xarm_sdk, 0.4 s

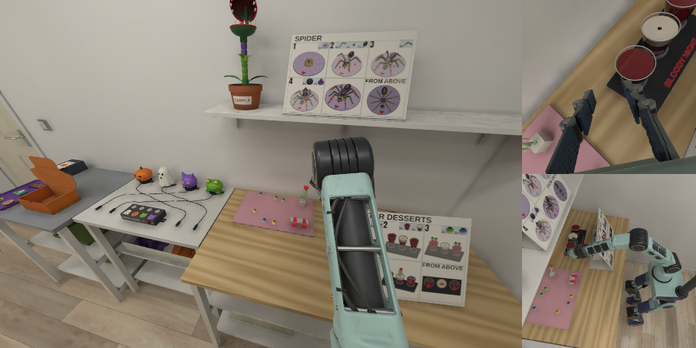R 701 -173 128, 45 -49 -75, -74 -67 0, 47. Base. Head 5 31. Camera 10 143 697, 85 7 -52, 9 -100 0
arm.set_servo_cartesian([701.2, -172.9, 127.7, 179.8, -41.7, -47.7])
arm.set_gripper_position(288)
base.move(0.0, 0.0, 0.0)
head.move(4.9, 31.1)

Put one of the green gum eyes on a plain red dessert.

arm.set_servo_cartesian([717.4, -79.4, 120.4, 180.3, -42.2, -33.6])
arm.set_gripper_position(267)
base.move(0.0, -0.2, 0.0)
head.move(4.9, 31.0)
